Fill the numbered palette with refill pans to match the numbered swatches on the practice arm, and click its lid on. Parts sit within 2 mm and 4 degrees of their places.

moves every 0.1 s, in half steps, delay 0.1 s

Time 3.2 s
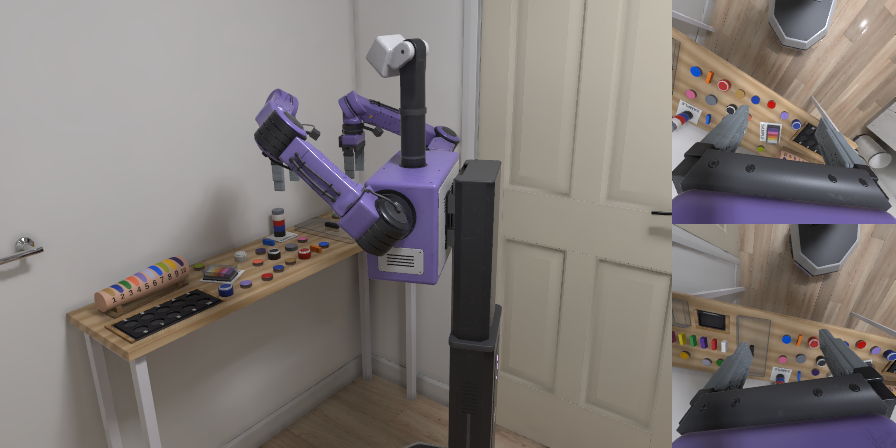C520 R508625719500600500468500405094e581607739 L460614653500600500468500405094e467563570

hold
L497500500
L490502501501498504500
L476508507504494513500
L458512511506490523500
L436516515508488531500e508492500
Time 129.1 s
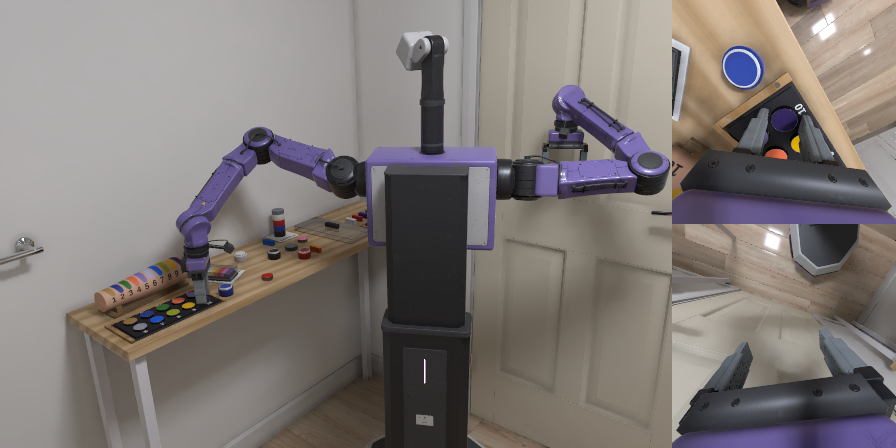C520 R664625689500600500402500522094e691607619 L396687632500600500506500400044e438592693

L549444573500486500500e562450564
L566460597500482500500e579448575
L576478613501480498500e591452578
L579486619501480498500e602454573
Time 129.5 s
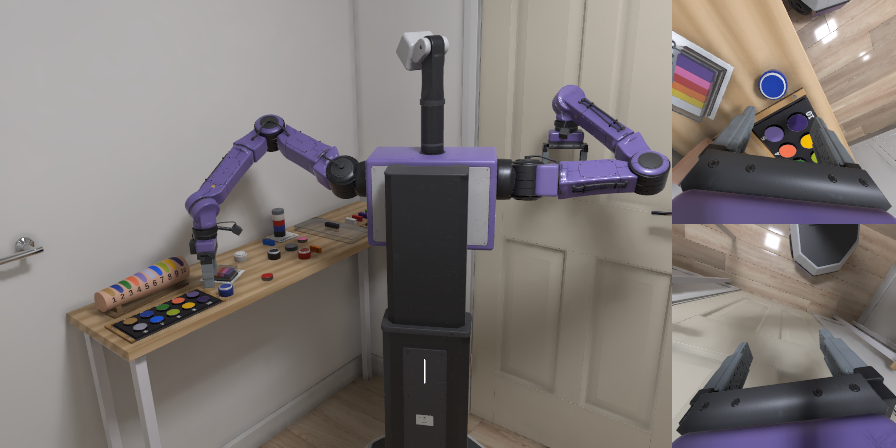C520 R664625689500600500402500522094e691607619 L403677642499600500513500401078e447584703

L579490619501480498500e610458567
L579492619501480498500e616462559
L579492619501480498500e622466551
L581494620501480498500e626470542
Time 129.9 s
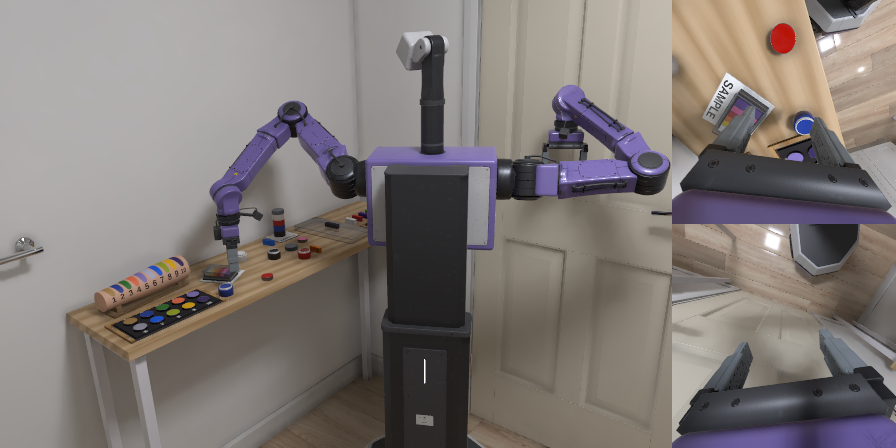C520 R664625689500600500402500522094e691607619 L416675662499600500525500403078e465577715

L582494618501478498500e632474531
L582496618501478498500e632478521
L579496619501478498500e631482511
L579498621501480498500e629486501
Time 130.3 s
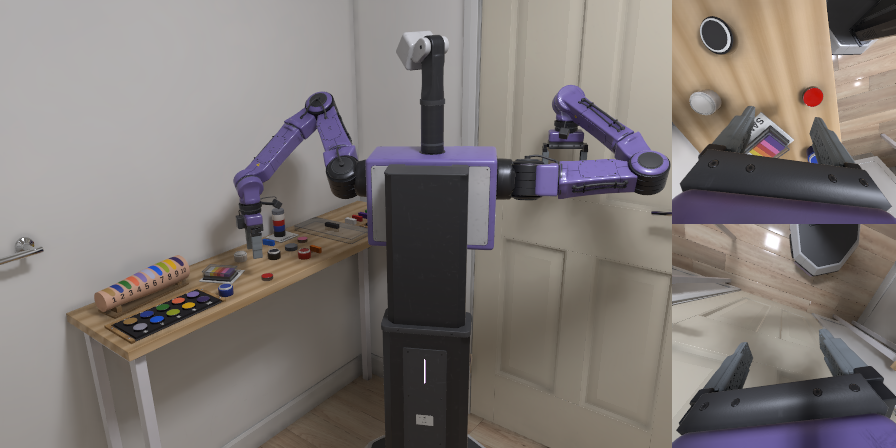C520 R664625689500600500402500522094e691607619 L431674684500600499538500407078e493571722

L579498621503480499500e624490492
L579500619503480499500e617494484
L581498620503480499500e609496478
L581500620501480498500e599500475
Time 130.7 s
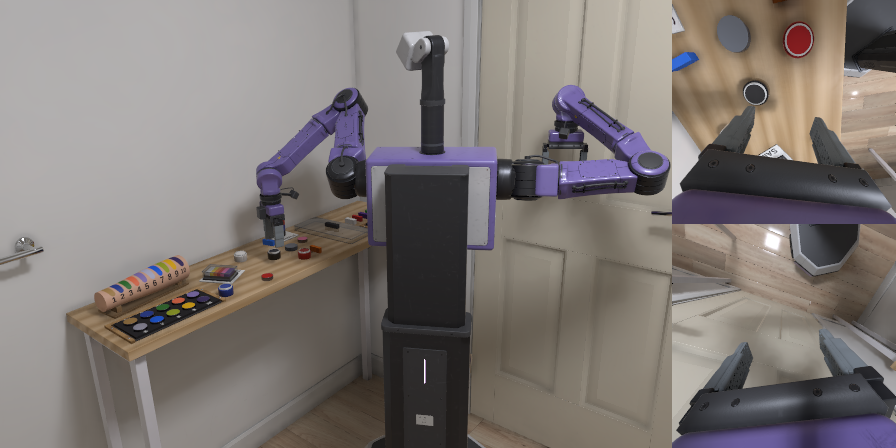C520 R664625689500600500402500522094e691607619 L444674704500600500549500413078e514570720

L581500620501478498500e580492468
L581504620501478498500e553478461
L580504622501478498500e526466461
L579504624503480499500e508464466
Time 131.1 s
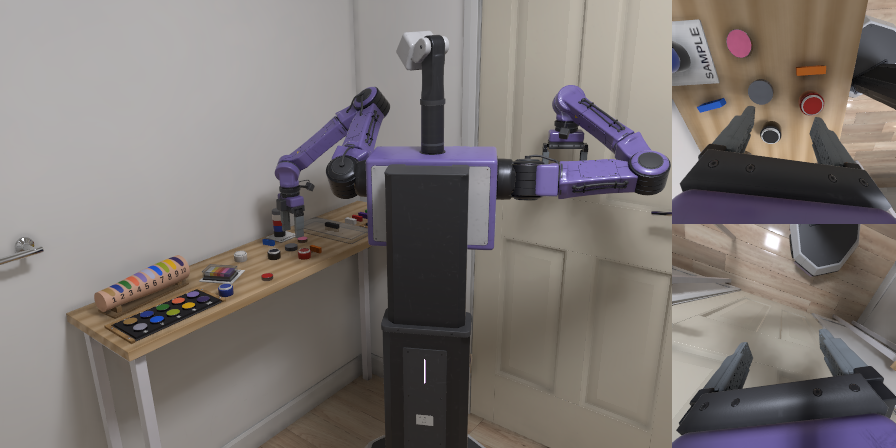C520 R664625689500600500402500522094e691607619 L456674722500600499558499418078e524570716

L579502624503480499500e497468474
L580504622503480499500e487478485
L580506622501480498500e482486496
L579508621503480499500e485502508
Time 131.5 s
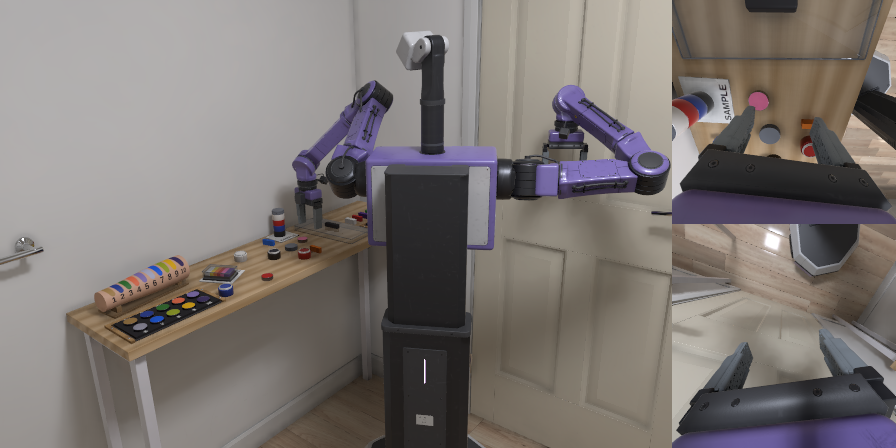C520 R664625689500600500402500522094e691607619 L471675745500600499568500427078e524564712

L574512612502480501500e488510516
L565516599502482501500e494522522
L550516576501486498500e500524522
L534512553501490498500e503522517
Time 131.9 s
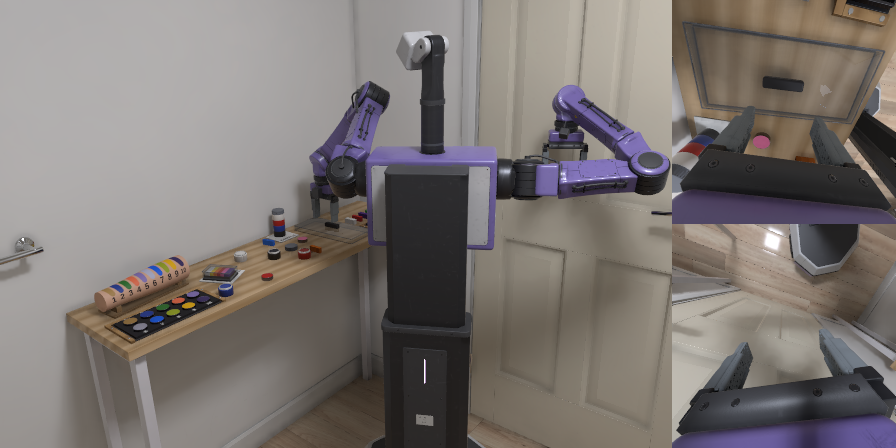C520 R664625689500600500402500522094e691606619 L482676761499600499575500434078e523566714

L518508527
hold
hold
hold
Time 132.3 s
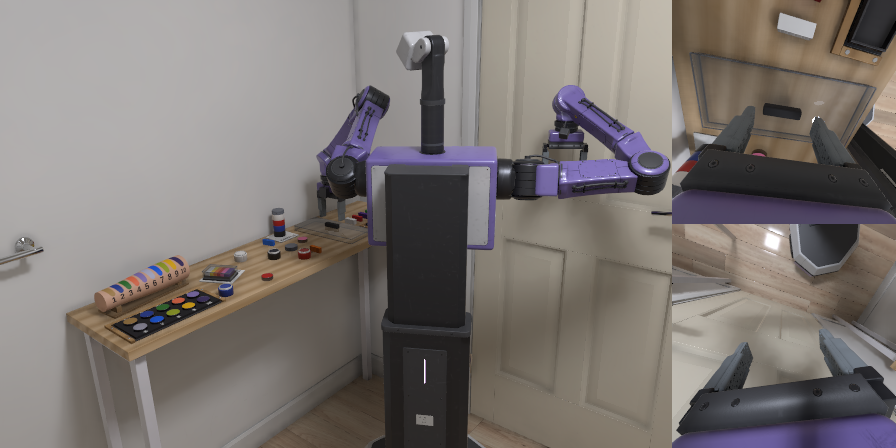C520 R664625689500600500402500522094e691607619 L486678768500600499578500437078e523569716

hold
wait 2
L497518501502498501500
L495538502
L496550503
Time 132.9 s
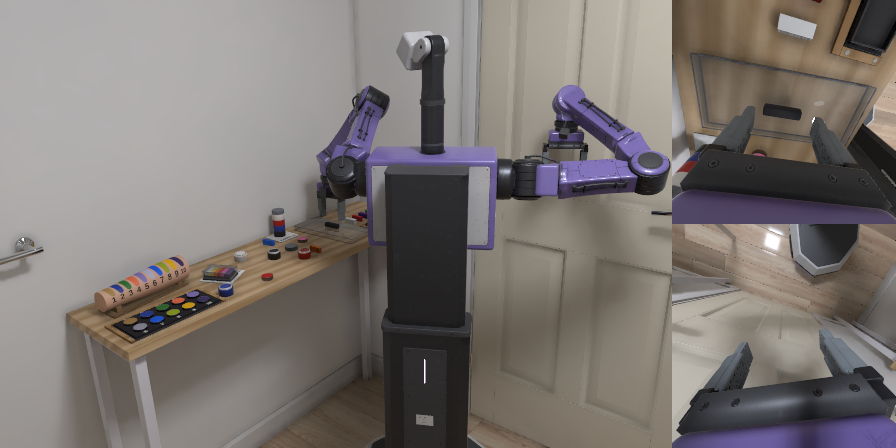C520 R664625689500600500402500522094e691607619 L486679768500600500578500438078e523569716

L496546503
L499530502
hold
L501502498
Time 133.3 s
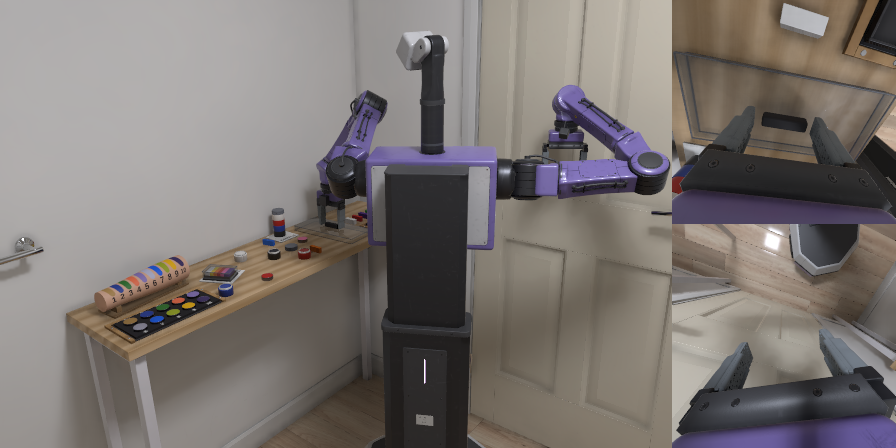C520 R664625690500600500402500522094e691607619 L485687769500600500579500438078e522573720

L501498498500500500472
hold
hold
hold
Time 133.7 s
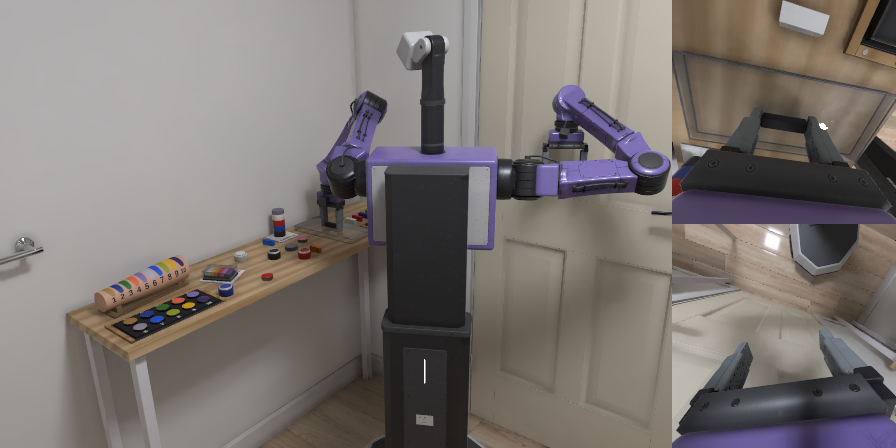C520 R664625689500600500402500522094e691607619 L486687768500600500579500438059e522573720

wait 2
L500482500
L500462500
L500430500500506500500
L499406497500512500500
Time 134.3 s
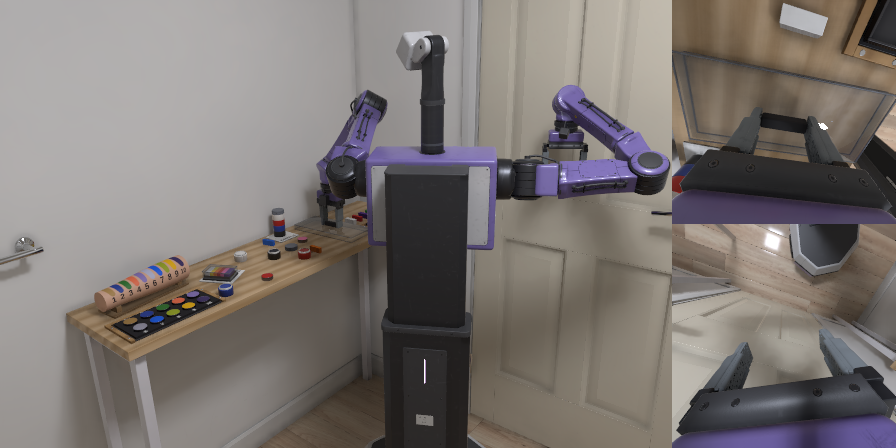C520 R664625690500600500402500522094e691607619 L486684769500600500578500438059e522572719

L499382497500520500500e495438446
L494374490498524499500e490434439
L475388465498526499500e484434437
L453412437498526499500
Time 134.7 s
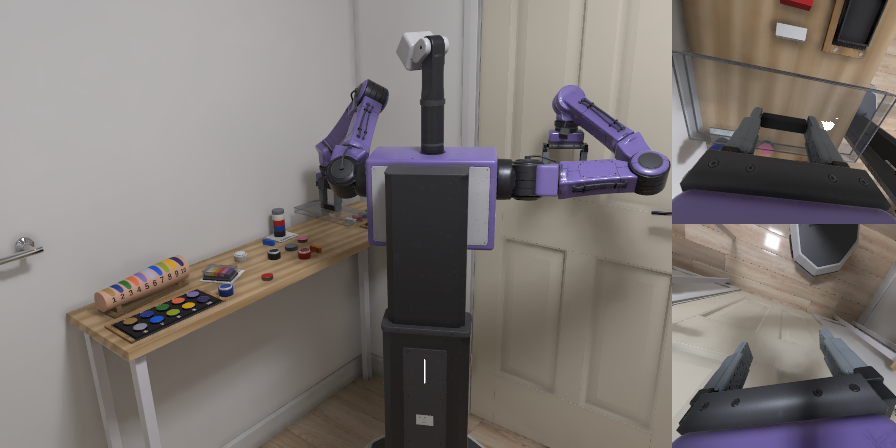C520 R664625689500600500402500522094e691607619 L485667768500600501572500431059e522562711

L434448412500528500500
L423474398500528500500
L417492392500528500500e468464460
L413498392497528501500e465472467
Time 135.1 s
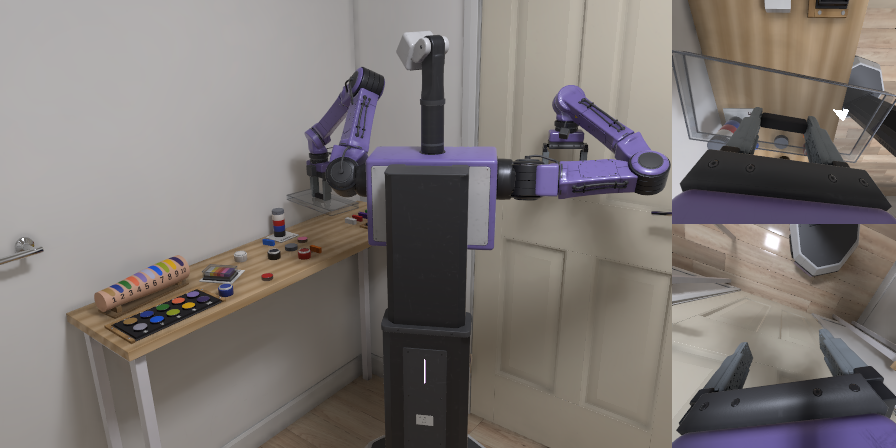C520 R664625689500600500402500522094e691607619 L476655756500600501560500420059e518553700

L406500400497528501500e454476475
L398500409499528502500e439478479
L390498415500526500500e429482481
L388498416500526500500e434490490
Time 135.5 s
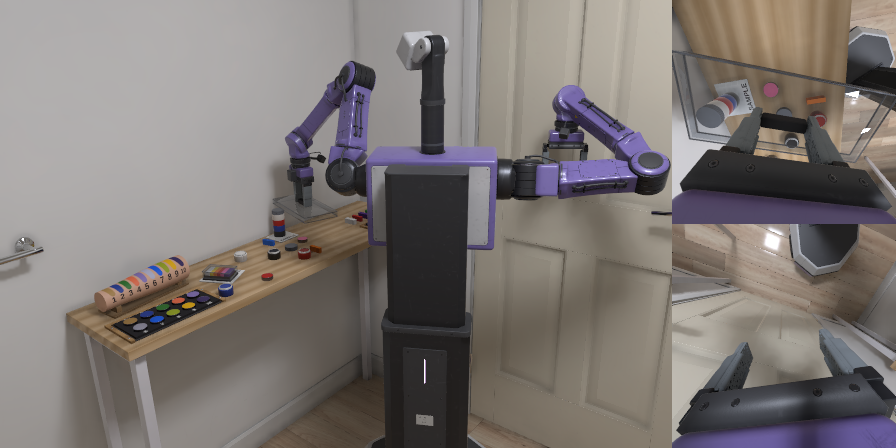C520 R664625689500600500402500522094e691606619 L461655739500600500546500411059e510548695

L389498412499526502500e448498501
L394496408499528502500e458502508
L407496399499528502500e469506514
L419496389499528502500e471506508
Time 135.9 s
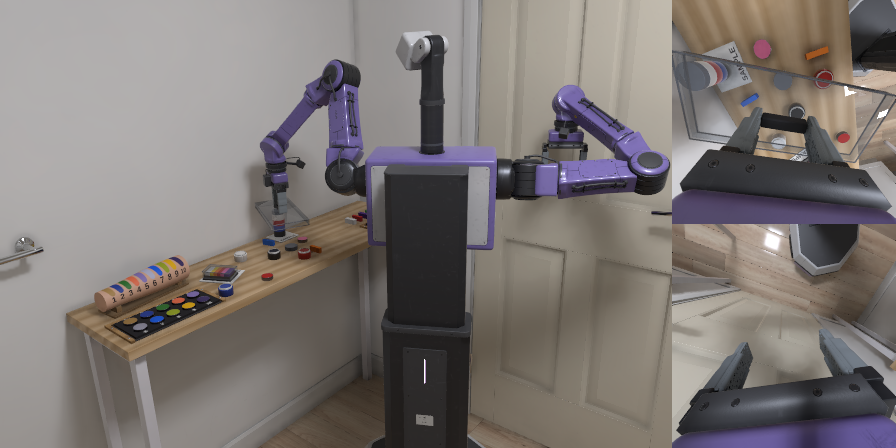C520 R664625689500600500402500522094e691606619 L442655724501600501531500405059e500546694

L435498379499528502500e480506508
L445498372499528502500e480506508
L448498370499528502500e471508510
L445498372499528502500e457508506
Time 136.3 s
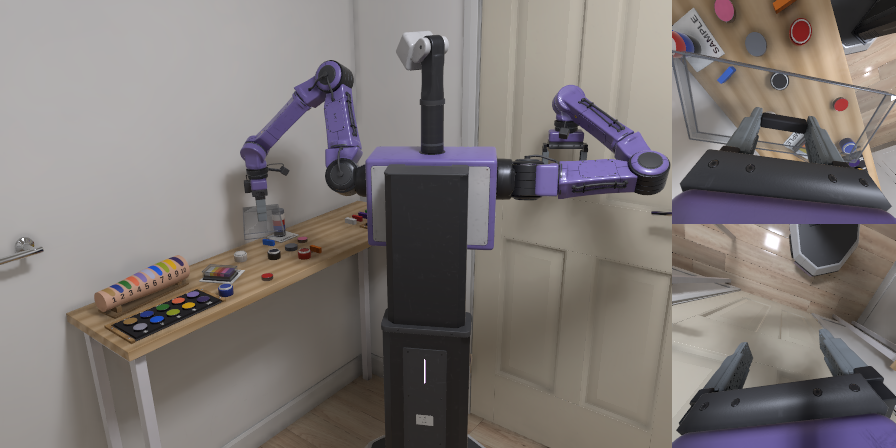C520 R664625689500600500402500522094e691607619 L430654702501600501513501401059e494547694

L443500372497528501500e445512507
L440502372497526501500e437516505
L435502374496526503500e425520503
L429502378498528504500e415528505
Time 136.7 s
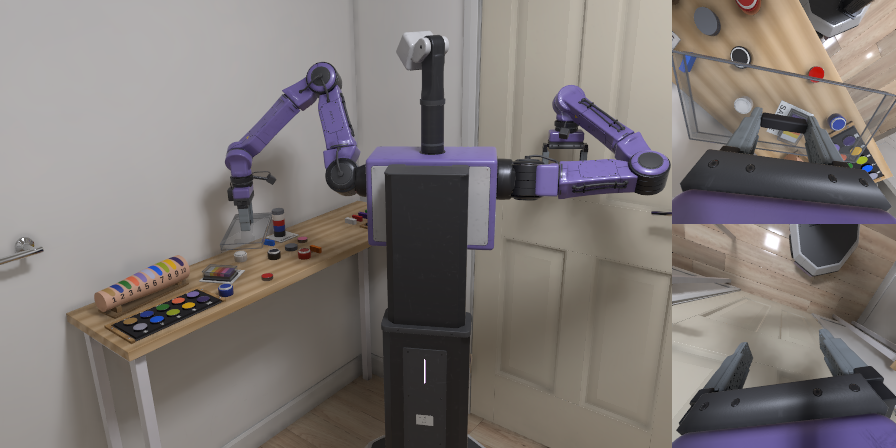C520 R664625689500600500402500522094e691607619 L422654683501600501498501400059e487548694

L422500381498528504500e406536505
L418502382499528502500e402546501
L414502384497528501500e397556496
L414504384497528501500e395566495
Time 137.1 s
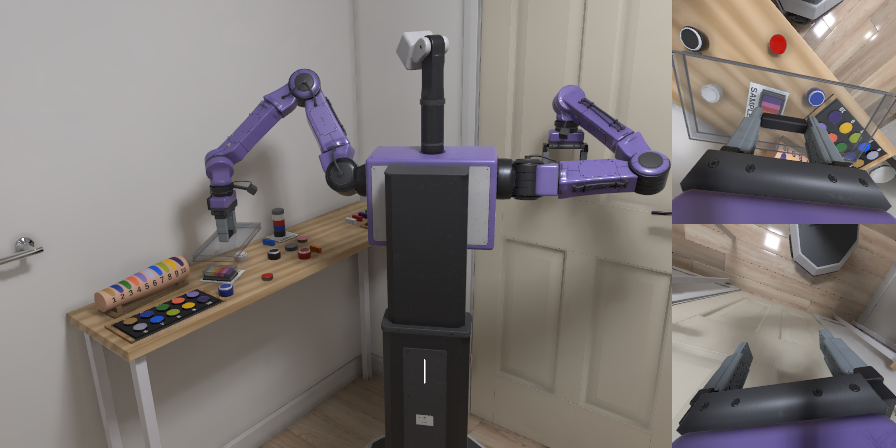C520 R664625689500600500402500522094e691606619 L410655663501600501482501402059e471553694

L414504384496528503500e394576493
L416504385498528504500e396586485
L416506385498528504500e398596476
L415508387498528504500e400606464
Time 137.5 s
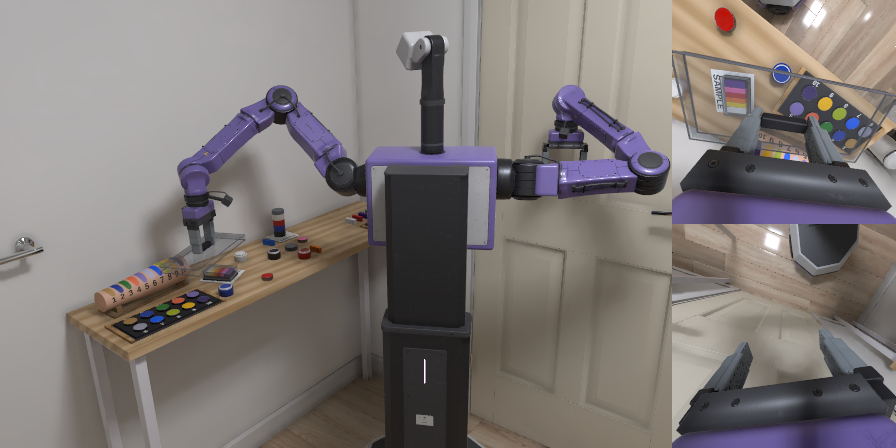C520 R664625689500600500402500522094e691606619 L396656644501600501467501406059e454565692

L413510386498528504500e404616450
L418520390499528502500e413626441
L431548408499528502500e429632445
L450580435497530501500e448626456
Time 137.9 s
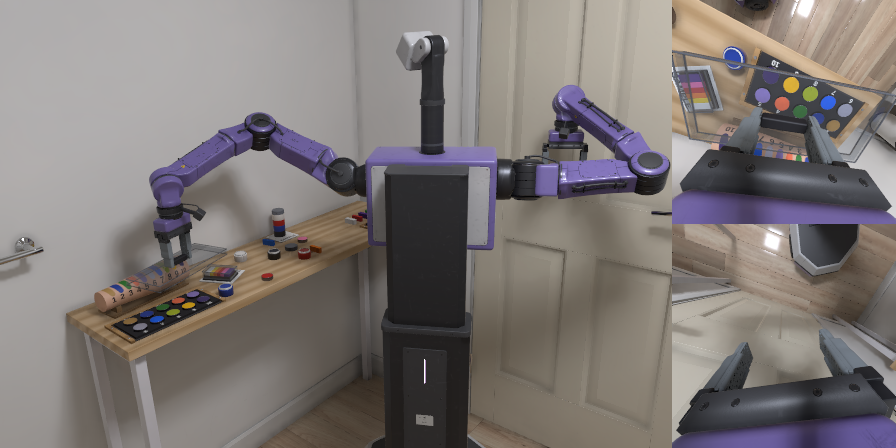C520 R664625689500600500402500522094e691607619 L382658625501600501452501412059e437584684

L470600461498528504500e469606473
L485602481498524504500e482574482
L495582493499518502500e492544489
L499558497499512502500e495526493
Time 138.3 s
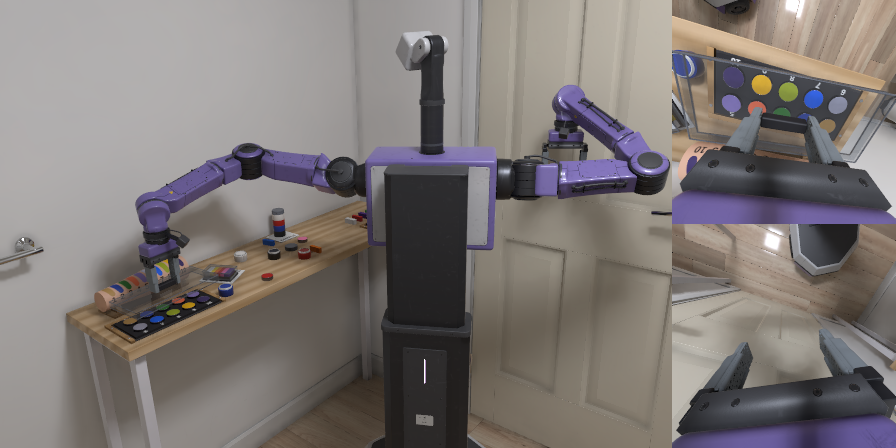C520 R664625689500600500402500522094e691607619 L376673616501600500438501421059e430602678

L501532498499508502500
hold
hold
hold
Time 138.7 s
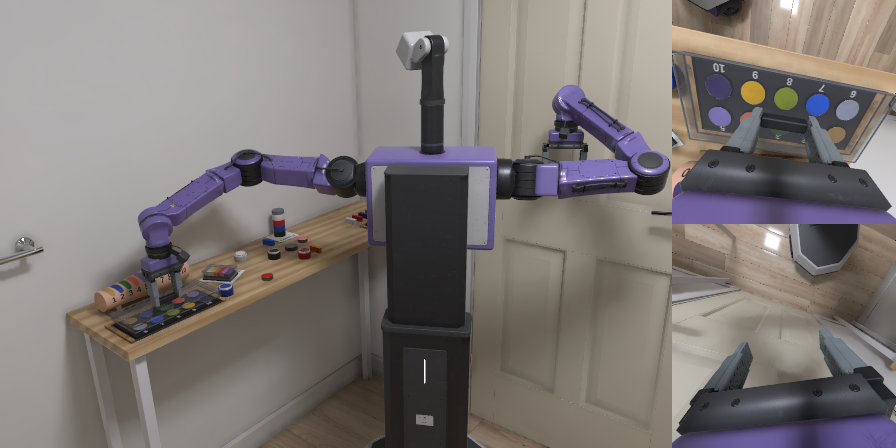C520 R664625689500600500402500522094e691606619 L376681616500600500434500425059e430606677

hold
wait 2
L496502503
L495504506501500498500
L495510506
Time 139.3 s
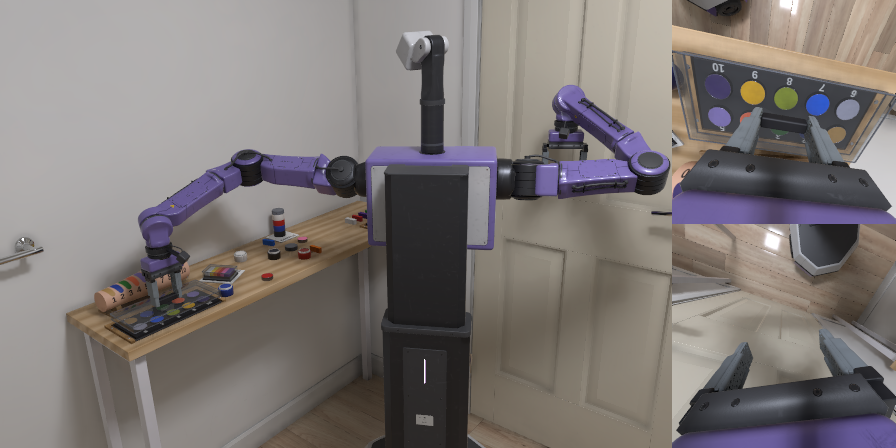C520 R664625689500600500402500522094e691606619 L376681616500600500434500425059e430606677

L498512504
L500516500
L500516500
L500516500
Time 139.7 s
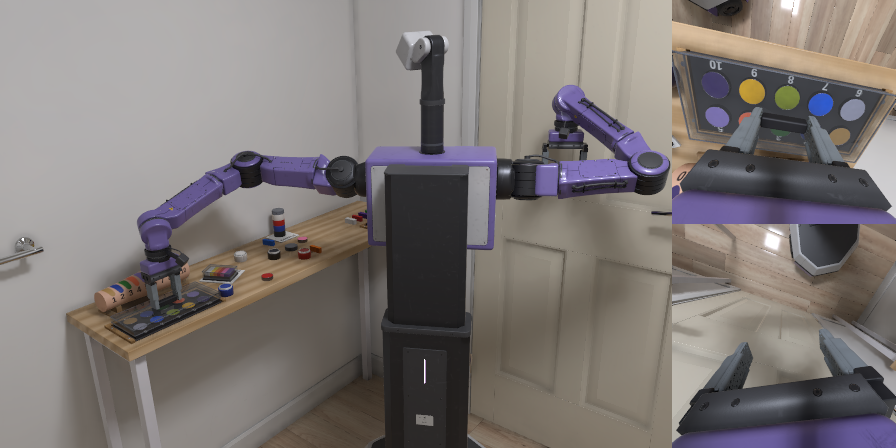C520 R664625689500600500402500522094e691606619 L375683617501600500434501425059e429607677

L500516500
L502516501
L502518501
L502524501
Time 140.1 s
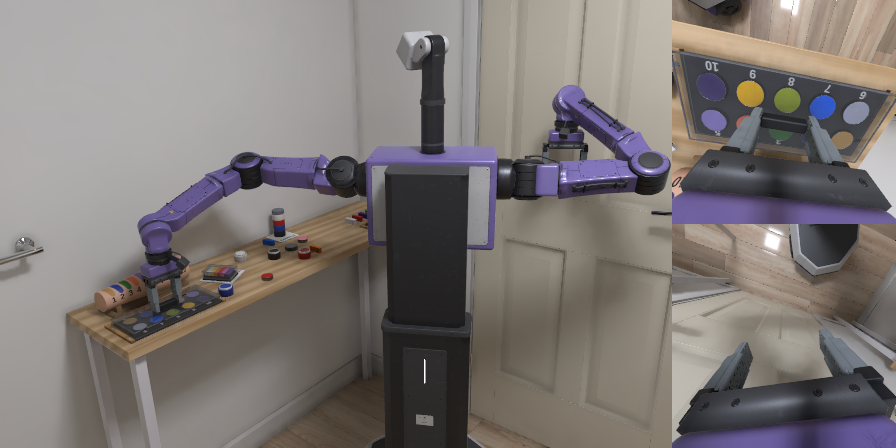C520 R664625689500600500402500522094e691606619 L375685617500600500434500425059e429607676

L500530500
L500532500
L500532500
L502532501
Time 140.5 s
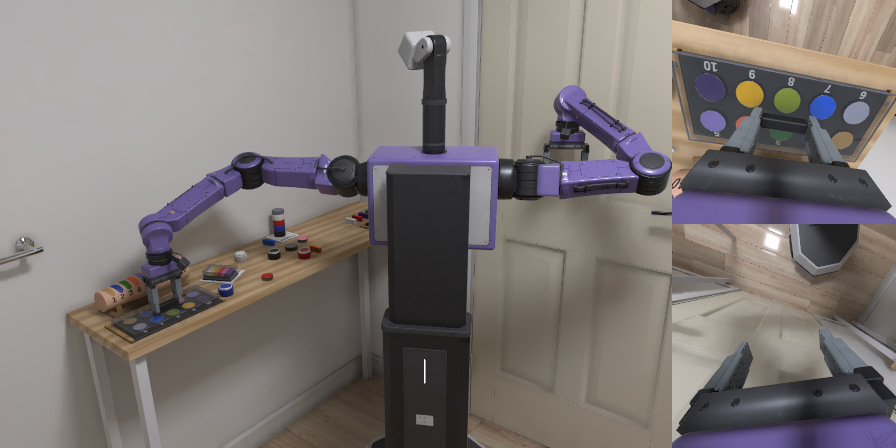C520 R665626689500600500402500522094e691606619 L375686617500600500433499425060e429608676

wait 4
L502528501
L502520501
L502510501
L502500501
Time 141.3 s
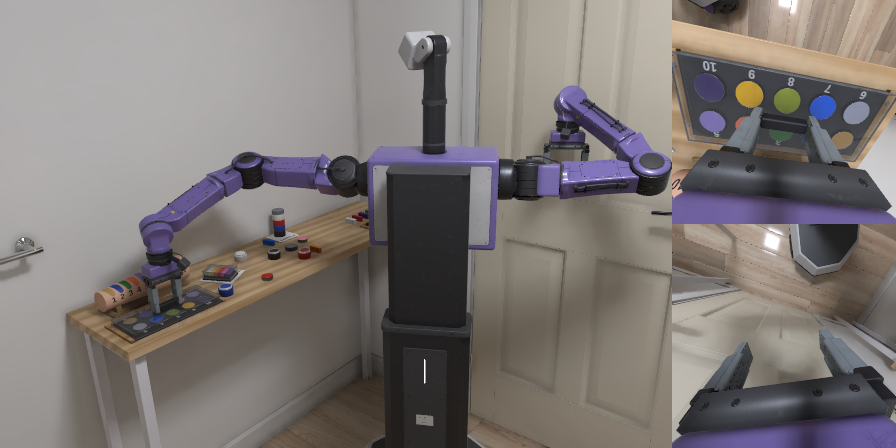C520 R665626689500600500402500522094e691606619 L375686617499600500433499425059e429608676

L502490501
L502488501
hold
hold
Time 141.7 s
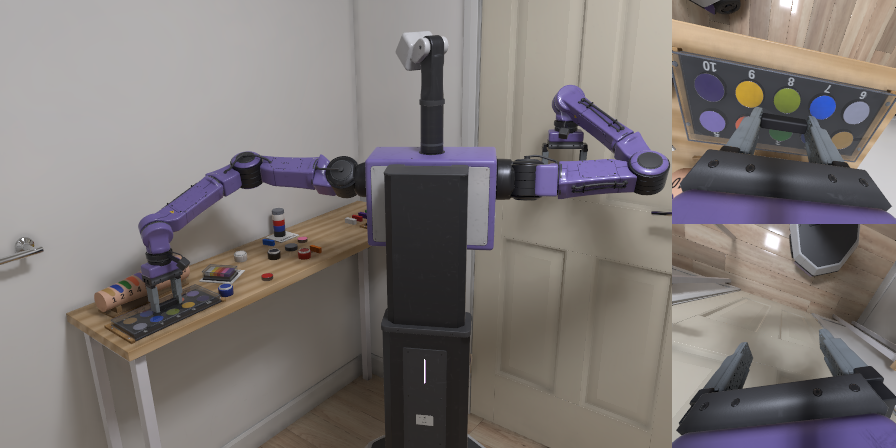C520 R664625689500600500402500522094e691607619 L375685617500600500434500425059e429607677

hold
hold
hold
hold
L501498498
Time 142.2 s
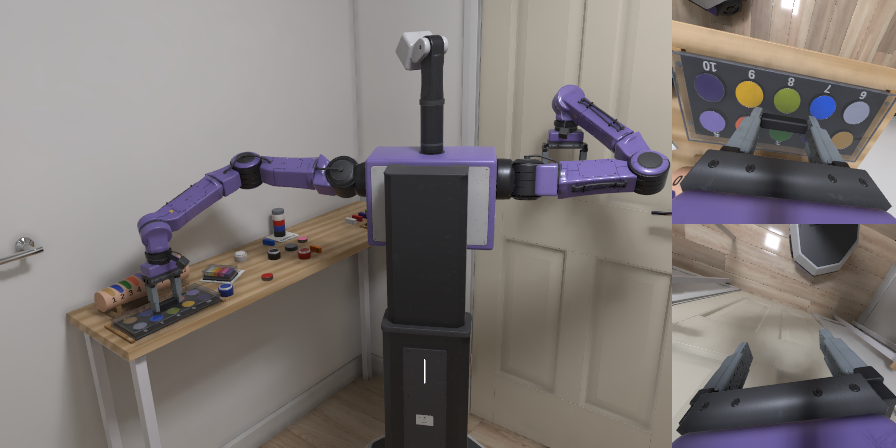C520 R664625689500600500402500522094e691606619 L375685617501600500434501425059e429607677

L501502498
hold
L502502501500500500519
hold
hold
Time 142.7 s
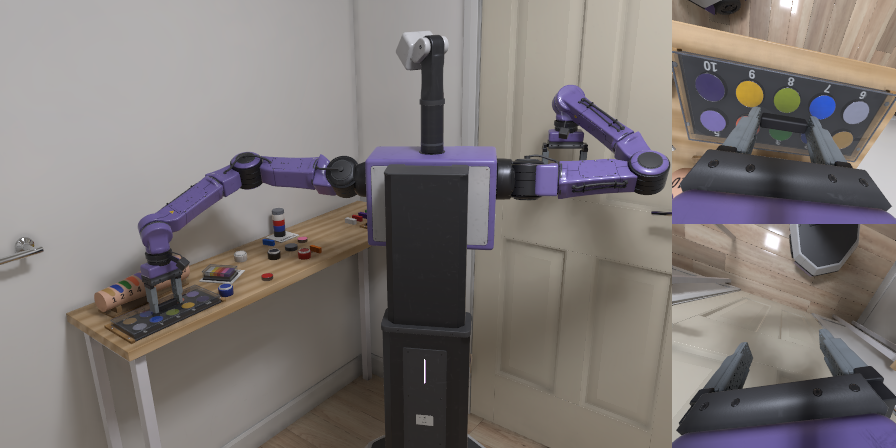C520 R664625689500600500402500522094e691606619 L375685617500600500434500425078e429607676

hold
L500498500
L500482500
L502460501
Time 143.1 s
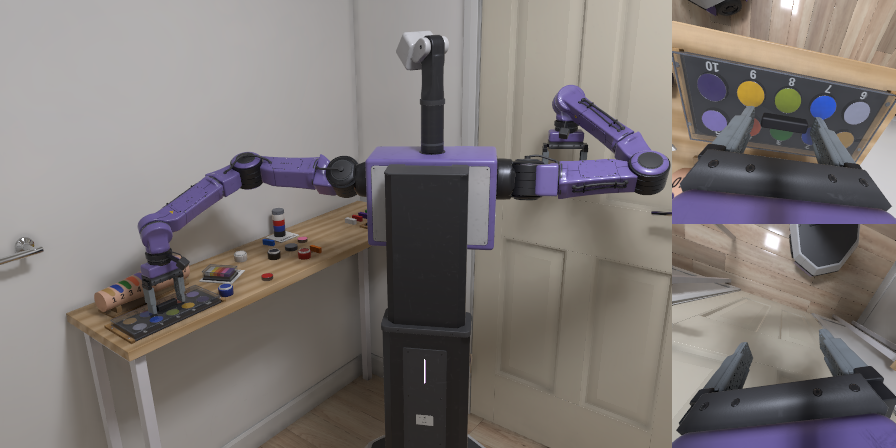C520 R664625689500600500402500522094e691606619 L375685617500600500434500425078e429607676

L512430504
L522410509
L534412512
L538430514
